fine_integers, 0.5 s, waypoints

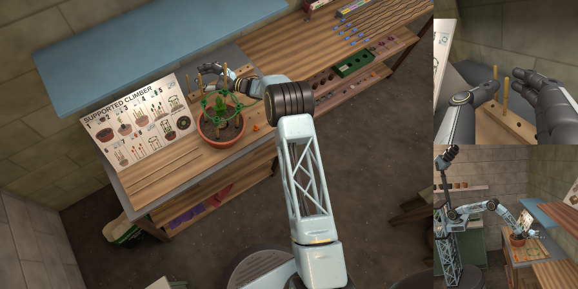R 1019 -96 1007, 76 61 -20, 62 -78 -1, 22, tips 0 -24 176, 30 21 178, 0 22 178, -30 125 157. Base. Camera 209 182 2051, 40 -16 -90, -44 -90 -3
101941,-9638,100742,-20324,-7074,-16550,2198,0,-2369,17565,3034,2130,17787,0,2159,17846,-3034,12464,15683,0,0,0

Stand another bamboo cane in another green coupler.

101950,-9647,100794,-20322,-7068,-16563,798,0,-1710,17563,3034,1284,17793,0,1315,17781,-3034,12468,15679,-17,0,-2
